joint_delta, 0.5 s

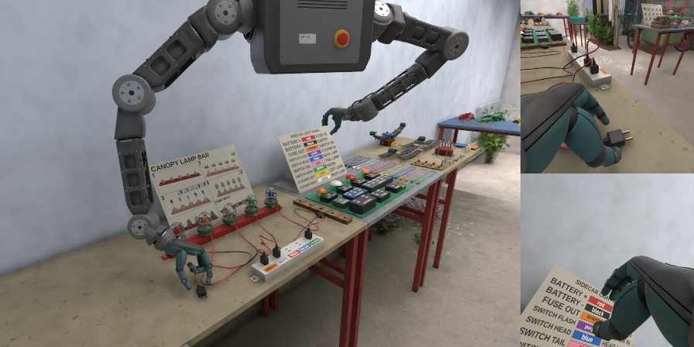R joints -35 82 -37 134 -71 -55 122, 318 -272 326, 57 10 -82, 80 15 58, 42, tips 15 18 124, 24 75 126, 6 75 125, -10 40 66. L joints -6 57 -100 59 -7 42 30, -175 401 31, -56 -10 -82, -19 98 0, 25, tips 15 -19 124, 15 -74 126, 6 -44 75, -10 -40 66. Torso joints 670. Base. Camera -909 444 588, 90 -28 -32, -31 -95 -2

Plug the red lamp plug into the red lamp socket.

R500500500500500500500499t500500500r500500500 L488464507445506516489501t500500500i500500500m500500500r500500500 B500500500
